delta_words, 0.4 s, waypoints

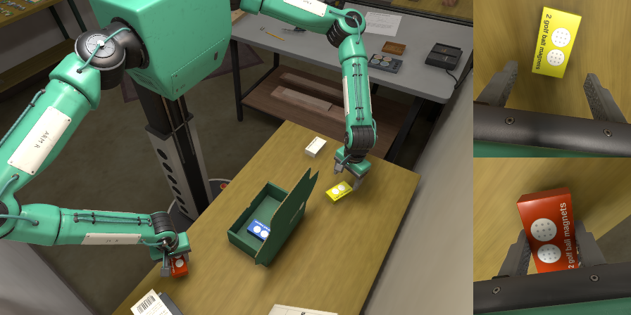R -260 930 380, 0 100 -1, -95 0 -30, 48. L 322 897 646, -1 100 -1, -56 0 83, 78. Base. Camera 1843, -6 76 65, 100 8 0

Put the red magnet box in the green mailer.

R right 66 up 46 away 8 ccw 9 close 4 L right 0 B500500500
